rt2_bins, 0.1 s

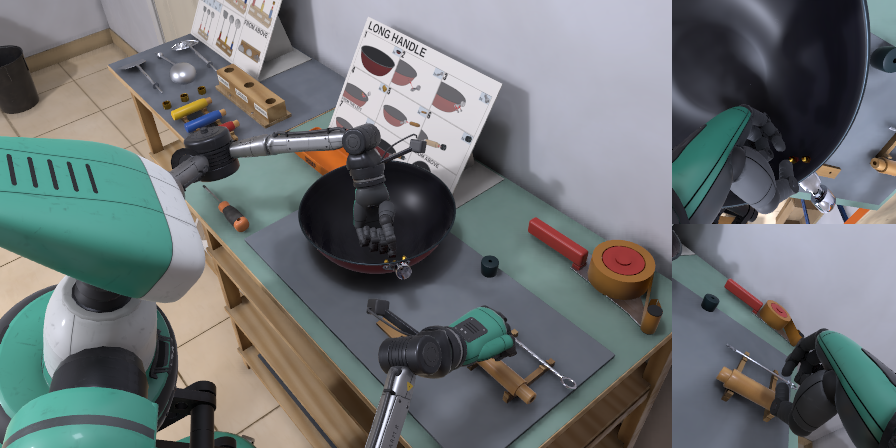R 644 -50 113, 31 17 -94, 83 44 35, 2, tips 18 35 107, 19 59 108, 6 44 74, -10 40 66, -22 39 59. L 548 202 87, 3 -93 -37, -5 -37 93, 4, tips 18 -33 106, 18 -61 108, 6 -43 74, -10 -40 66, -22 -39 60. Base. Camera 400 -621 952, 4 73 -68, 99 -14 -8

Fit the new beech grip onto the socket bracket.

0 129 116 128 128 128 125 250 128 128 128 128 128 128 128 128 128 128 128 128 128 128 128 131 117 128 128 128 124 242 128 128 128 128 128 128 128 128 128 128 128 128 128 128 128 127 132 131
